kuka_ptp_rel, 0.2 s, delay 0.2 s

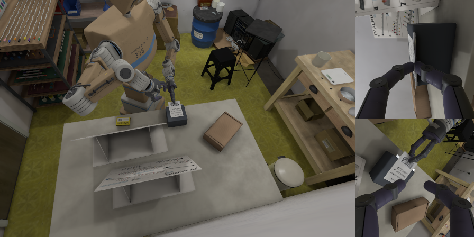R joints 115 72 -83 128 -73 30 83, 336 -264 250, 20 52 -83, 19 81 56, 27, tips 0 -22 146, 0 22 146. L joints 30 6 -80 94 15 -21 28, 371 -171 79, 53 -83 -16, -8 14 -99, 0, tips 0 5 145, 0 -6 146. Torso joints 510. Base. Camera 596 -799 973, -15 50 -85, 93 37 6

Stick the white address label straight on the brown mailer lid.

R: PTP_REL {A1 -0.06, A2 0.05, A3 -0.06, A4 -0.12, A5 0.00, A6 -0.01, A7 -0.19}
R: GRIP(27.6)
L: PTP_REL {A1 1.51, A2 1.25, A3 0.74, A4 5.75, A5 -0.83, A6 -4.96, A7 0.68}
L: GRIP(0.4)
